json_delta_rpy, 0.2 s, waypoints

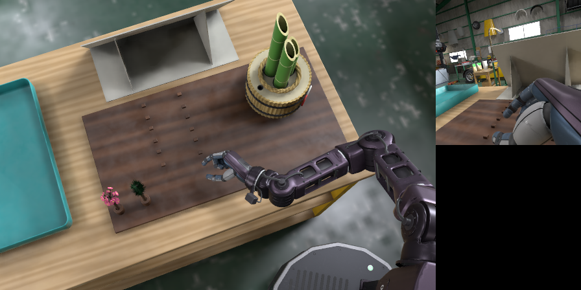R 541 -260 125, 80 26 -54, 47 -83 30, 12, tips 12 22 104, 13 57 105, 6 37 62, -8 34 55, -18 33 50. Base. Camera 457 68 1354, 6 -31 -95, -98 -21 1

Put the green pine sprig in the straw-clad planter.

{"arm": {"position": {"x": 25.3, "y": 29.1, "z": -3.1}, "rotation": {"roll": 5.5, "pitch": -4.6, "yaw": -7.7}, "grip": 0.14, "thumb": {"thumb_x": 0.1, "thumb_y": -0.2, "thumb_z": 0.0}, "index": {"index_x": 0.0, "index_y": -0.1, "index_z": 0.0}, "middle": {"middle_x": 0.0, "middle_y": 0.2, "middle_z": -0.7}, "ring": {"ring_x": -0.1, "ring_y": -0.2, "ring_z": 0.3}, "little": {"little_x": 0.2, "little_y": 0.0, "little_z": 0.0}}, "base": {"forward": 0.1, "left": 0.0, "turn_left": 0.0}}
